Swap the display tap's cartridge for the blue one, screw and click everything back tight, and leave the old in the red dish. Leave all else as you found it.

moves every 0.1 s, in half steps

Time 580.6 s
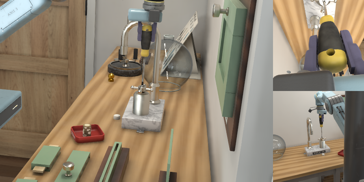C519 R516574594499600502400499505031e438536607

R496510486499608502500
R493510488499606502500
R490510491499606502500
R490510493498606501500
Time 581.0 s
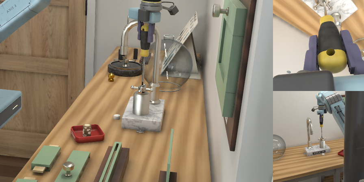C519 R514574591501600502433499574031e436534610

R487510496499606502500e487486521
R486510498499608502500
R489510501499588502500
R495510503499546502500
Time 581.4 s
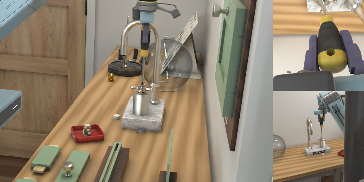C519 R512574591502600501494499600031e433531615

hold
hold
hold
R501500502
R504490501499494502500
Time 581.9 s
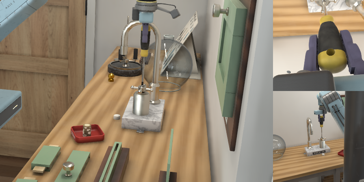C519 R512574591502600501497499600031e433531615

R508488502500458500500
R512492502501420498500
R514496502501402498500
R515500505500398500500
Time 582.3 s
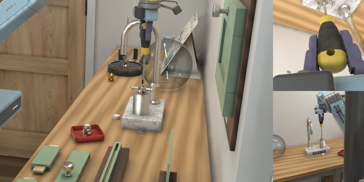C519 R514572591501600502448499585031e435533611

R514500508500398500500
R512500510500398500500
R509500511500398500500
R506500514500396500500
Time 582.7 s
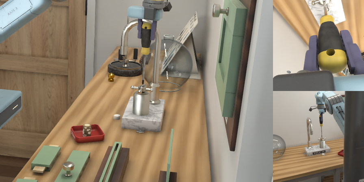C519 R517572593500600502403499524031e438536607

R504500516500394500500
R499500516500392500500
R497500516500392500500
R493500515500392500500
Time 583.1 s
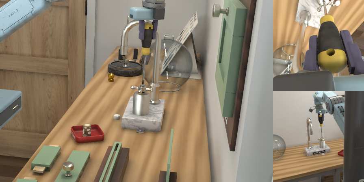C519 R517572597498600501416499446031e438536606

R492500514500390500500
R488498513500388500500
R484498510500388500500
R484500506502388501500
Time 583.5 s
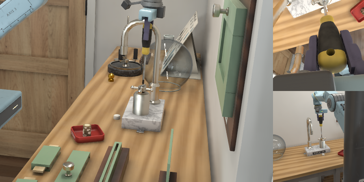C519 R515572599498600499474499403031e434532605

R483500501502386499500
R484500497501388498500
R483498495501388498500
R485500493500390500500
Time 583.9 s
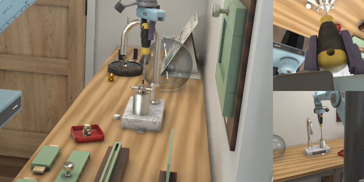C519 R511572599499600499565499424031e430527601

R486500490500392500500
R489500488500394500500
R492502485500400500500
R497510491501438498500
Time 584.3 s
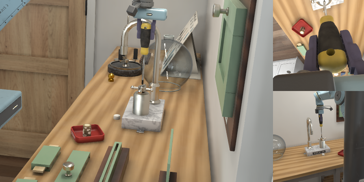C519 R508573597500600498599500485031e426525597

R499518498501484498500
R503514505500536500500
R507512512501580502500
R512512514501602502500
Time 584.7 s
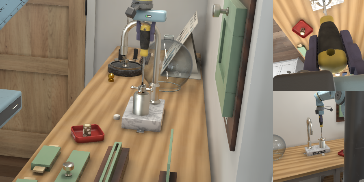C519 R508574597501600498596499473031e427525598

R514512515500610500500
R517512512500610500500
R519512508502612501500
R515512505502586501500
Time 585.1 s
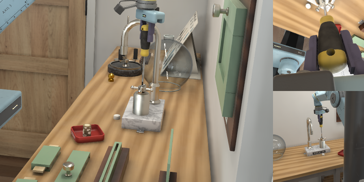C519 R511574600499600498547499411031e430528603

R510512503500544500500
hold
hold
hold
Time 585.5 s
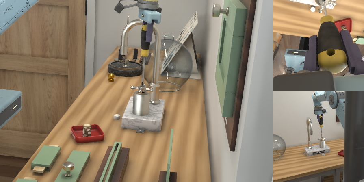C519 R512574600498600498529498404031e431529604

R508510500502524499500
R513510500502546499500
R513510500500554500500
R513510498501556498500
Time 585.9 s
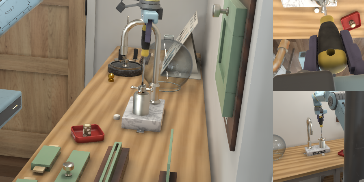C519 R513574600498600499503499400031e433531605

R511510497501556498500
R512510495501554498500
R512510495500554500500
R512510495500554500500
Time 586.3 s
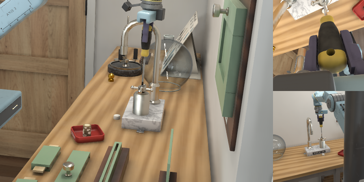C519 R515574599497600500463499407031e435533606

R510510495501556498500
R508510494501556498500
R509510492500556500500
R509510492500554500500
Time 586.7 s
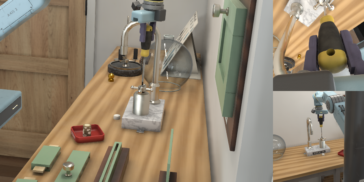C519 R516574598498600501429499429031e437535606

R507510492498554499500
R507510492498556499500
R507510492500558500500
R505510491500556500500
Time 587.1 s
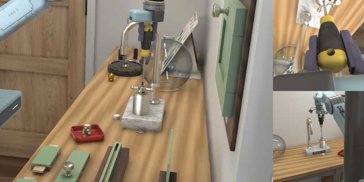C519 R517574596498600502407499462031e438536607

R502510492498556499500
R502510492498554499500
R502510492500544500500
R504510495500530500500
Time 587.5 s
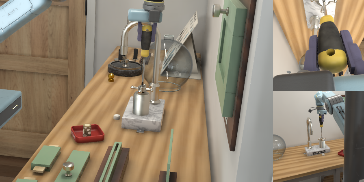C519 R517574594499600502400499497031e438536607

R503510497498524499500
R503510497498524499500
R503510497500522500500
R503510497500522500500
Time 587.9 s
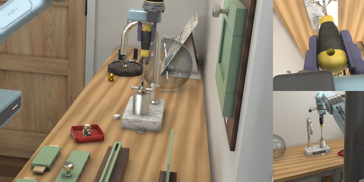C519 R516574594499600502401499511031e438536608

R501510496498524499500
R501510496498524499500
R501510496500522500500
R503510497499522502500
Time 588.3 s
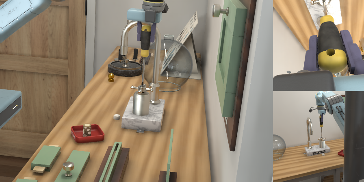C519 R516574593500600503403499524031e437535608

R502500501500496500500
hold
hold
hold
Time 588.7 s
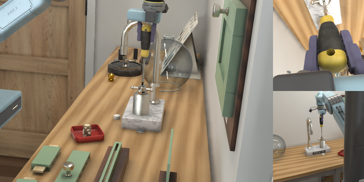C519 R516574593500600503402499522031e437535608

hold
R498476501
R493456504498498499500
R472462510492492498500
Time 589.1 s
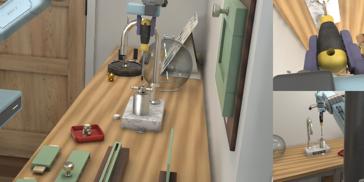C519 R516569594500600502402499521031e437535608

R452484519489488497500
R438490525487486496500
R431496527482482497500
R424500529480478496500
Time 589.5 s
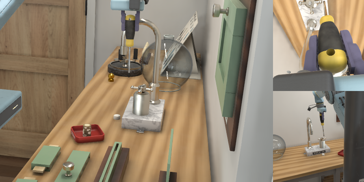C519 R501567599504599490400505507031e421520616

R418506536478476496500
R421530535475476499500
R426558538473474500500
R439582536473474500500
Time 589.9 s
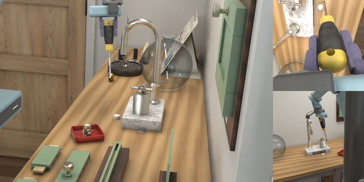C519 R484576607510596472401507487031e401509622

R451598531473474500500
R464606529474478503500
R469606528478480504500
R480588519485486502500
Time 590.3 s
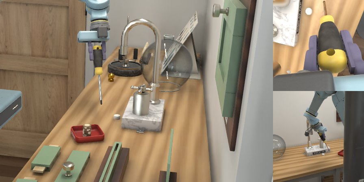C519 R477599613515589458405502470031e399509629

R486570511491492502500
R494558507495496503500
R497552503
R499538504500500500500
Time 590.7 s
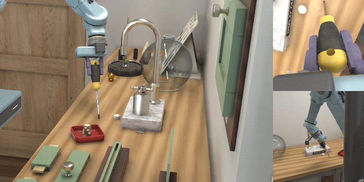C519 R475611614515588455405500467031e404513635

R497524510
R490524526
R487538542504502501500
R487550548506506502500
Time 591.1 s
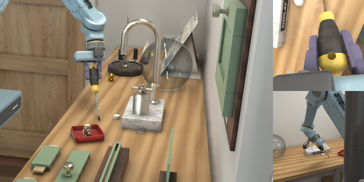C519 R473617621516587454405500468032e406515640

R491560552506508502500
R498566549504512501500
R505570547504514501500
R509570538504514501500
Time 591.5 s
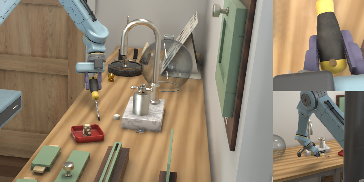C519 R473631631511587453403500477032e412524650

R512568529504514501500
R509560519504510501500
R507550511504506499500
R503532505
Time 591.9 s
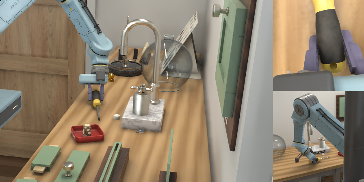C519 R475642635508587451401500484032e419534657

R501520502506500502514
R499510502
hold
R500500500
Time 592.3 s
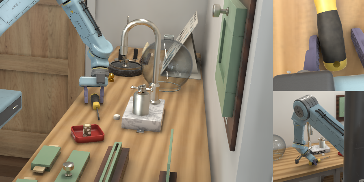C519 R475644635507588453401500484046e421535657

hold
hold
hold
R504464499
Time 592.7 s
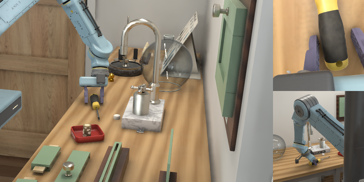C519 R475644635507588453401500484046e421535656

R507434496502494501497
R510440474508462507497
R513468450514430515500
R516490440517418513500
